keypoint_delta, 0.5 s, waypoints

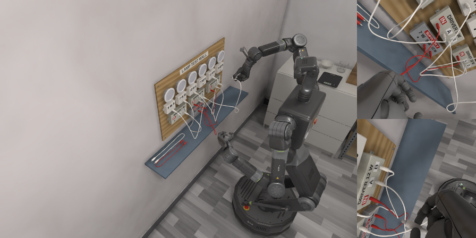R 333 950 1407, -77 53 -35, 37 82 44, 0, tips 18 36 106, 19 56 108, 7 45 62, -10 44 56, -22 42 51. L 268 1140 1092, 57 6 82, 79 -32 -53, 9, tips 18 -30 106, 17 -65 108, 6 -43 74, -10 -40 66, -21 -39 60. Base. Camera 2149, -3 68 73, 100 5 0

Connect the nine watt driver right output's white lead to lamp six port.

R479516606499496498503503502t500509495i502490494m500500501r500500500l500500500 L501500502503498497496501502t500501500i500500499m500500500r500500500l500500500 B500500500
